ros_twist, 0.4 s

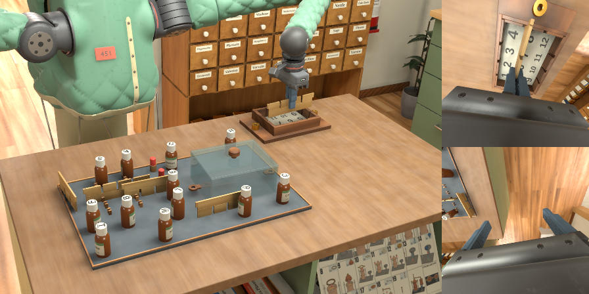R 598 -619 284, 0 0 -100, 0 -100 0, 110. L 574 391 87, 0 5 -100, -99 11 0, 3. Base. Camera 1794 -727 861, -71 50 -50, 56 83 4

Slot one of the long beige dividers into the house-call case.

right_twist: {linear: {x: 0.000, y: -0.001, z: -0.001}, angular: {x: 0.00, y: 0.00, z: 0.00}}
right_gripper: {position: 0.110}
left_twist: {linear: {x: 0.002, y: 0.000, z: -0.005}, angular: {x: 0.00, y: 0.00, z: 0.00}}
left_gripper: {position: 0.000}
cmd_vel: {linear: {x: 0.000, y: 0.000}, angular: {z: 0.000}}
